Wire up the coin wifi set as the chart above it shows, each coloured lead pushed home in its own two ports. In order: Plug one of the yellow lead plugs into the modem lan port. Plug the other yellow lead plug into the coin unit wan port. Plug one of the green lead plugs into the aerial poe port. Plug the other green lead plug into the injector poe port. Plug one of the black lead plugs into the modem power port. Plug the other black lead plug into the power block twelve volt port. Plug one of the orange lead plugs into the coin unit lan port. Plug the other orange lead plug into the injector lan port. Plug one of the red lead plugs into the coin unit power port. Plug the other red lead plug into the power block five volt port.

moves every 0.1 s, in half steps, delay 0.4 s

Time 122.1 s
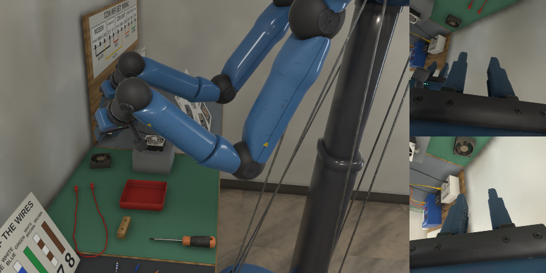C527 R423624521458577549424500435034e515605525 L435617457458571557420500441034e525619436

hold
hold
hold
hold
hold
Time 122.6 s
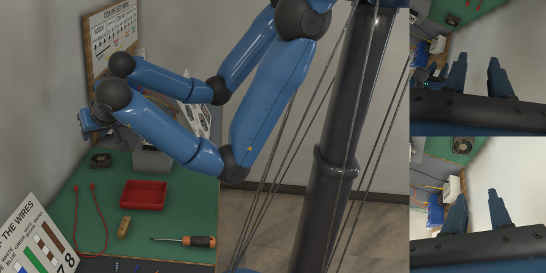C527 R419624521460577550422500438034e513605522 L429617457460571559417500444034e519619433

hold
hold
R501506502e500506500 L501506502e500506500
R501516502e500516500 L501516502e500516500
R501524502e500526500 L501524502e500526500
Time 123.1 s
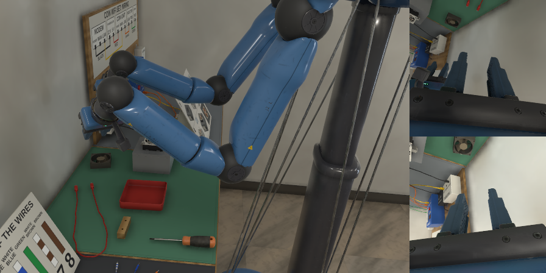C527 R420624522460577550422500438034e513605522 L430616458460571559417500444034e519619433

R500532500e500534500 L500532500e500534500
R499540498e500540500 L499540498e502540499
R499548498e503542501 L499548498e504542500
R500550500e503542501 L502548499e506542501
R503544501e503542501 L503542501e503540501
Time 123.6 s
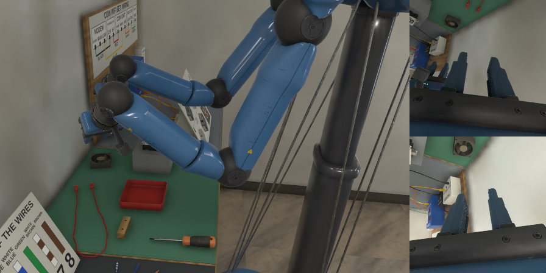C527 R420629522460577550422500438034e513610522 L430621458460571558417500444034e520624433

R503538501e500540500 L501538502e500540500
R500538500e500540500 L501538502e500540500
R500540500e500540500 L500540500e500540500
R500538500e500540500 L500538500e500540500
R500538500e500540500 L500540500e500540500
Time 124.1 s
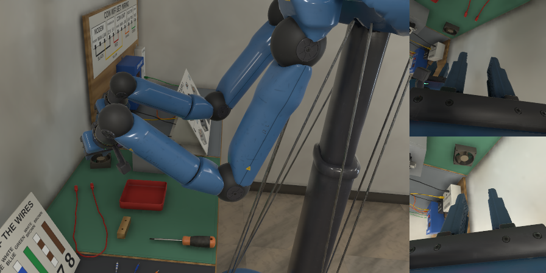C527 R420641522460577550422500438034e513622522 L430633458460571559417500444034e520635433

R500538500e500540500 L500538500e500540500
R500540500e500540500 L500540500e500540500
R500538500e500540500 L500538500e500540500
R500536500e500540500 L502536499e500540500
R500538500e500540500 L500538500e500540500
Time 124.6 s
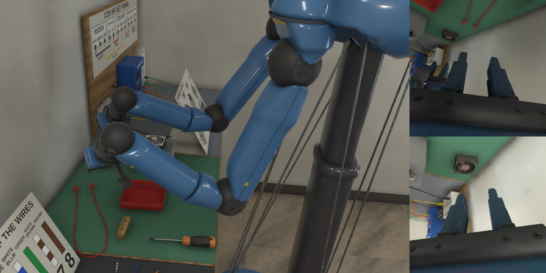C527 R420653522460577550422500438034e513633522 L430645458460571559417500444034e520647433

R500542500e500540500 L500542500e500540500
R503538501e500540500 L500538500e500540500
R503538501e500540500 L500538500e500540500
R500538500e500540500 L500538500e500540500
R500540500e500540500 L503540501e500540500
